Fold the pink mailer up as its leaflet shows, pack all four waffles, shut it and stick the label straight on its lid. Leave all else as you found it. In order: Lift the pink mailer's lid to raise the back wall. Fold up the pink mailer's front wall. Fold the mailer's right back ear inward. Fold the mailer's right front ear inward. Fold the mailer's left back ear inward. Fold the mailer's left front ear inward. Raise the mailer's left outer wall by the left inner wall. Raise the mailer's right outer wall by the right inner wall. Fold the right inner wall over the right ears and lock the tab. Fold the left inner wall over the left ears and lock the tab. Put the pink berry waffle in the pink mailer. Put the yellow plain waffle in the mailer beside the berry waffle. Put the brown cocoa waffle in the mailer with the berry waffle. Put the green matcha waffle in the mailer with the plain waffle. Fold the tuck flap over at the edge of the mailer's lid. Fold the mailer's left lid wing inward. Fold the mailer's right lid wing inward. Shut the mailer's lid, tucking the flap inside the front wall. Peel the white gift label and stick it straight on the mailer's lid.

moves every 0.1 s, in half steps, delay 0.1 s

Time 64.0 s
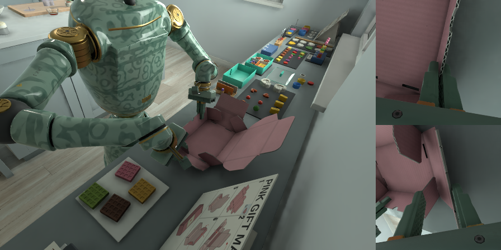C542 R503627361533584543450554433036e413573330 L526641420505594466422525557003e539623502

R539466550
R540474554
R542482558
R543488557503500500500
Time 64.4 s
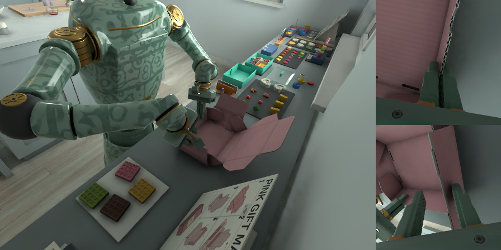C542 R511620371533584543450554432036e422569330 L526641421505594466422525557003e539623502

R540496554504500498500
R534506546
R528516538504500496500
R523524531
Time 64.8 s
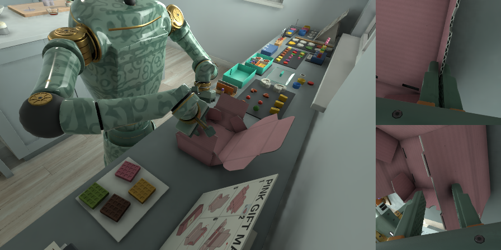C542 R519620382533583544450555433036e433569332 L526641421505594466422525557003e539622502

R519530524
R506518508
R488486484
R469466457
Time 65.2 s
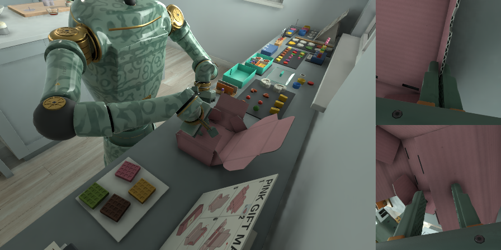C542 R521624385534582546451557434035e437573333 L526641421505594466422525557003e539622502

R454468438499500501500
R446478428497500503500
R443486423497500503500
R444494421496500502500e432488493
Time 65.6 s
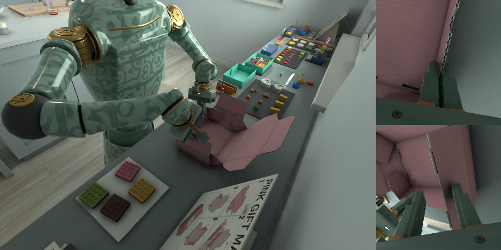C542 R512618372533583544450556433036e425570330 L526641421505594466422525557003e539623502

R445498420
R457506416496504496500
R477516411494508489500
R495534418492512485500
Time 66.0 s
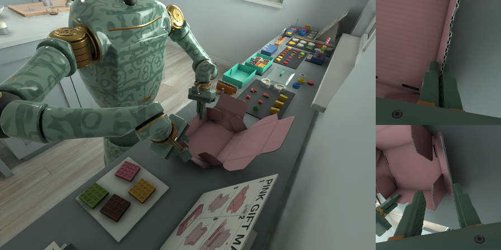C542 R502618358535584542450555433036e412569329 L526641421505594466422525557003e540623502

R503554436489516482500
R506566460487516481500
R506562484490512484500
R503544497494508489500
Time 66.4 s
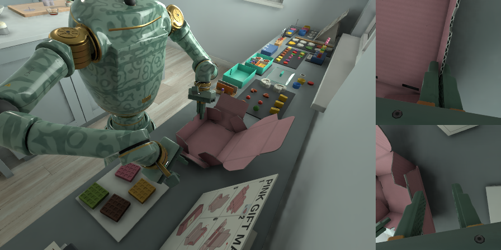C542 R503630344550580532451557434036e405574330 L526641421505594466422525557003e540623502

R501520501
hold
hold
hold
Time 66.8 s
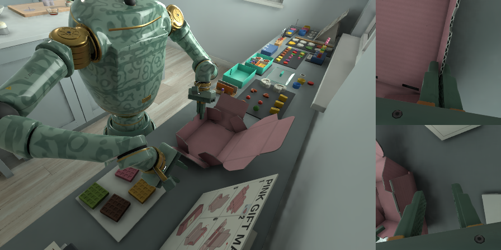C542 R503634344554579529451557434036e403576331 L526641421505594466422525557003e540623502

hold
hold
R497500503
hold
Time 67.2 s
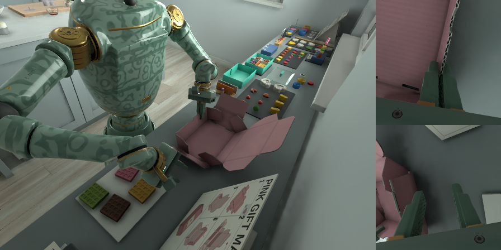C542 R503634344554579529451557434036e403576331 L526641421505594466422525557003e540623502

hold
hold
L499508501501502501540
L499508501501502501540
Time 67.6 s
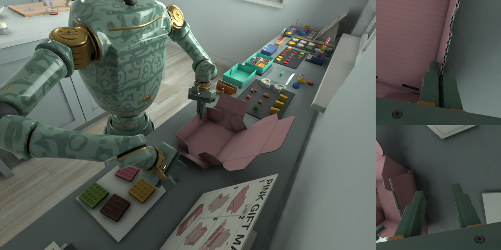C542 R503634344554579529451557434036e403576331 L525641421505594466422525557003e540623502

L499504499501500501540
L499500499500500500540
L499498501500500500540
L499498501500500500532
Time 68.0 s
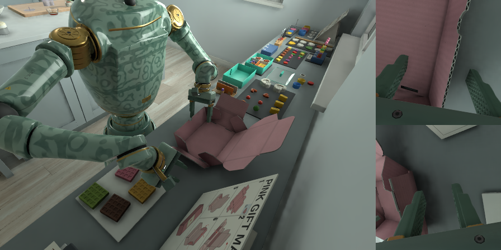C542 R503634344554579529451557434036e403576331 L525642420505594466422525558078e539623502

hold
L500500500
L500488506
L498464514
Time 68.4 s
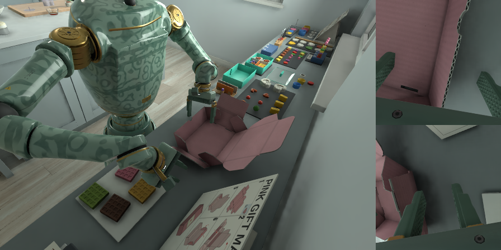C542 R503634344554579529451557434036e403576331 L525642420505594466422525558110e539623502

L505440518503498500500
L518424519509498502500
L545426510517496502500
L573446493524494500500e549412466
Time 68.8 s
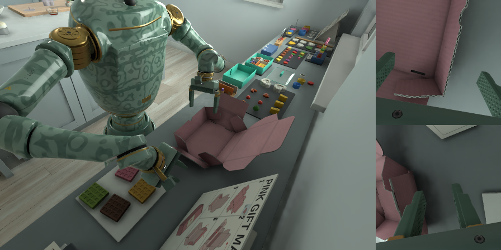C542 R503634344554579529451557434036e403576331 L528629424505595470422522558110e548613501

L591466482530494502500e533426460
L595484480532496507500e521440458
L587504483529498507500e512456465
L567526487522500506500e504476474
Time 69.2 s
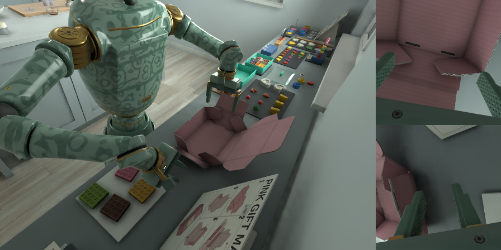C542 R503634344554579529451557434036e403576331 L547623421502600492419507558110e556596493

L542538492513500503500
L518538497
L500528503
L488514508
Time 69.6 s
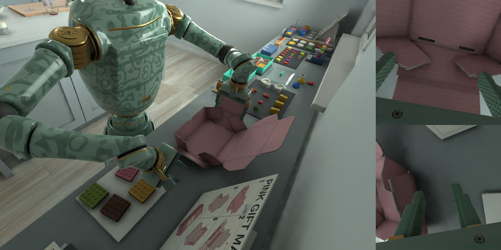C542 R503634344554579529451557434036e403576331 L555630419500600501419500558110e556595489

L481514510
L481514510
L480514504
L483514493
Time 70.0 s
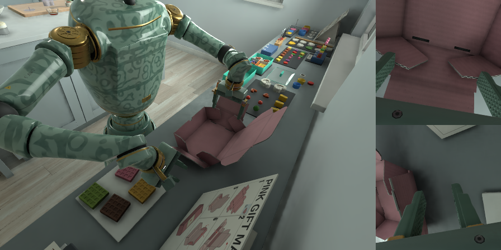C542 R503634344554579529451557434036e403576331 L552631421502600499419502558109e556596491

L485514487
hold
hold
hold
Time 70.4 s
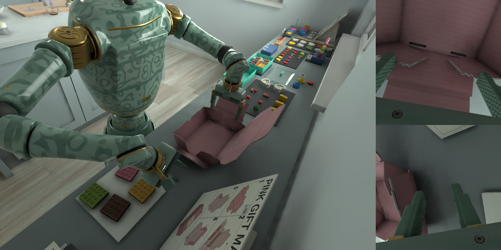C542 R502634344554579529451557434036e403576331 L550631419502600500419502558109e556596489

L500524500502500504460
L503530500502500504460
L501530499502502504460
L500526500503502503472
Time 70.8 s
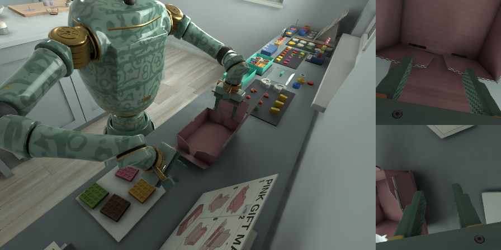C542 R502634344554579529451557434036e403576331 L550632419501600499419502558067e555597489

L500524500503500503500
hold
hold
hold
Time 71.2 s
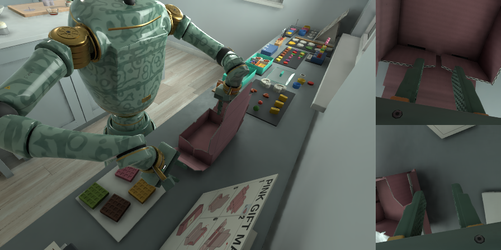C542 R502634344554579529451557434036e403576331 L550634419501600500419501559038e554598489

hold
hold
R507528507 L500512500500500500508
R515550513499500499500
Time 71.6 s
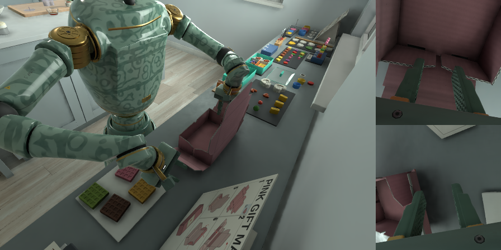C542 R503635344554579529451557434036e403576331 L550634419501600500419501559040e554598489

R523524526495502493500
R526478534491508489500 L501516501500500503500
R529454539491512486500
R531454541491512486500
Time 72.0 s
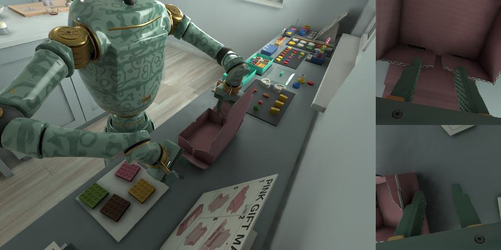C542 R507636350559577523452557434036e405578331 L550634419500600499419501559044e555598489

R537466552486516482500
R544478562483520477500
R545490564481520476500
R542502556484518478500
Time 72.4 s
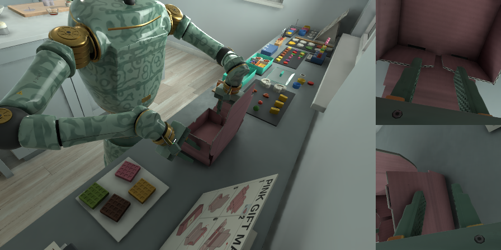C542 R515630362572569507451557433036e409579331 L550634419500600499419501559044e555598489

R539514550489516482500e549554514
R534524543491512489500e551550515
R520524529483504504500e550530512
R509524514475500516500e549510508
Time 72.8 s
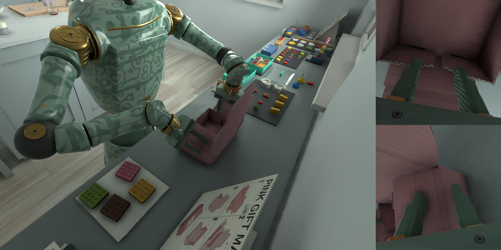C542 R522632371579561493451556433035e419590333 L550634419500600499419501559044e555598489

R506520505471500520500
R504520501472500523500
R503520500476500521500
R503520500478500518500
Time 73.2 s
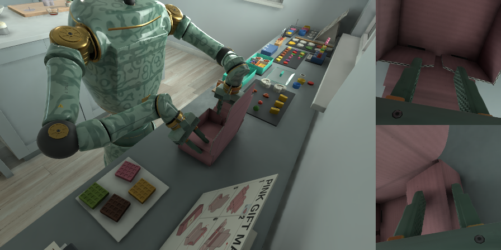C542 R523635372571568480445535424036e430592335 L550634419500600499419501559044e555598489

R500524500480502517500
R500524500481502518500
R501528499480500520500
R503530500478500518500e541502517
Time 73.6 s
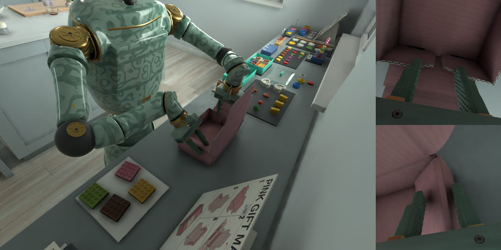C542 R524638373563572470442518421036e438593338 L550634419500600499419501559044e555598489

R501532499480500517500
R500528497482500514500
R500522497
hold
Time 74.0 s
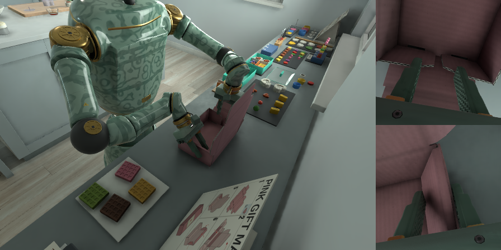C542 R524643373557572461441502419036e445594341 L550634419500600499419501559044e554598489

R500504497500502503500
hold
hold
R495500490500500500464
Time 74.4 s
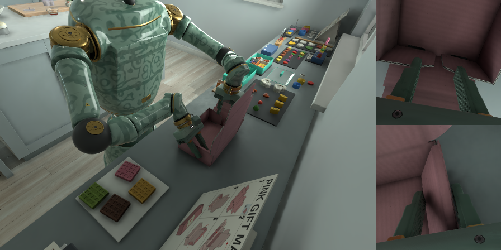C542 R524644373555573460441500419036e446594342 L550634419500600499419501559044e554598489

R492500482
R492500485
R496502489497500503500 L499512501
L499500501
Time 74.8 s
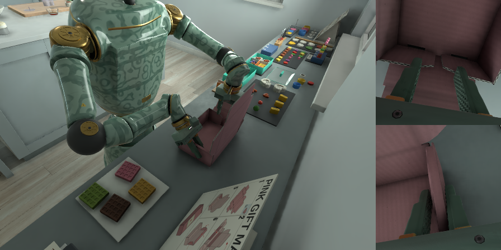C542 R522644371556573461441502419017e443594341 L550634419500600499419501559044e554598489

L499488501
L499488501
R500504500
hold
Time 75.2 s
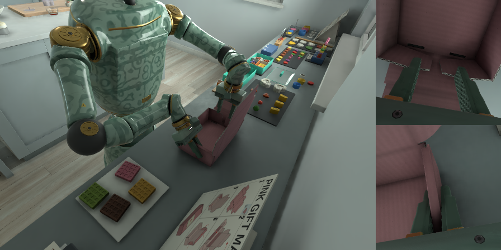C542 R522644370555573460441500419009e443593340 L550632419500600500419500559046e555596489

hold
R500512500500500500506 L500472500500500500496
R500520500 L501444501500496500500e517460496
R500528500 L512428516495480503496e521454519
